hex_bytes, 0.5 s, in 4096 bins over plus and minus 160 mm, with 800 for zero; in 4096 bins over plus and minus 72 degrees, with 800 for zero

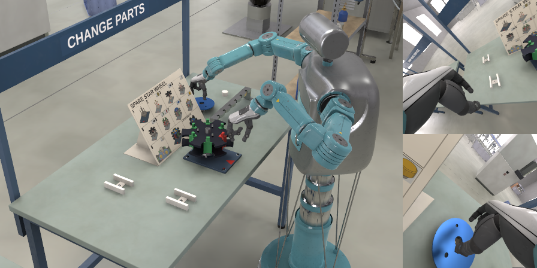R -1 1268 2352, 3 100 4, -74 0 67, 42, tips 15 7 125, 15 86 125, 7 43 74. L 141 1002 1541, 0 100 0, 100 0 0, 14, tips 15 -27 124, 15 -67 125, 7 -44 74. Base. Camera 1348, 1 54 84, 100 -1 0

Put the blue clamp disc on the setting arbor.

74D9318AC80E8498408F3800800800800800800800800800800800800800800800DBA800800800800800800800800800800800800
